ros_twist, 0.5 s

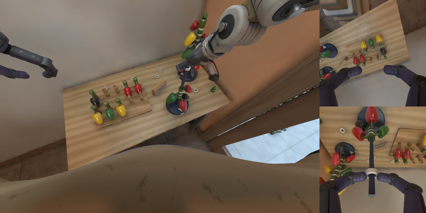R 417 -129 1097, 44 20 -87, -34 94 4, 18, tips 0 -19 130, 0 15 131. L 287 280 1217, 16 -1 -99, 3 100 0, 39, tips 0 28 130, 0 -28 131. Base. Camera 79 -3 1436, 45 -3 -89, -6 -100 0

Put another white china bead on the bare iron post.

right_twist: {linear: {x: 0.000, y: -0.002, z: -0.194}, angular: {x: 0.00, y: 0.00, z: 0.00}}
right_gripper: {position: 0.003}
right_thumb: {thumb_x: 0.000, thumb_y: 0.000, thumb_z: 0.000}
right_index: {index_x: 0.000, index_y: 0.000, index_z: 0.000}
left_twist: {linear: {x: 0.000, y: 0.000, z: 0.000}, angular: {x: 0.00, y: 0.00, z: 0.00}}
left_gripper: {position: 0.040}
left_thumb: {thumb_x: 0.000, thumb_y: 0.000, thumb_z: 0.000}
left_index: {index_x: 0.000, index_y: 0.000, index_z: 0.000}
cmd_vel: {linear: {x: 0.000, y: 0.000}, angular: {z: 0.000}}
